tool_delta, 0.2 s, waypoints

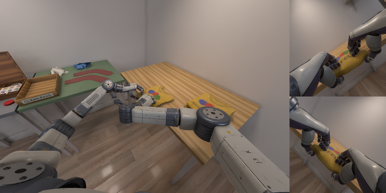R 16 441 445, 27 85 45, 52 -52 68, 34, tips 15 22 124, 21 71 125, 4 71 126, -13 71 122, -27 75 109. L -35 441 528, 55 83 7, -78 54 -31, 33, tips 15 -22 124, 21 -71 125, 4 -70 126, -13 -71 122, -28 -73 109. Base. Head 17 40. Camera 455, 0 64 76, 100 0 0

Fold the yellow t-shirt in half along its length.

R500503500500500500492t500504500i500495500m500494500r500495500l500496500 L500497500500500500493t500497500i500505500m500506499r500506500l501505500 B500500500 E499500
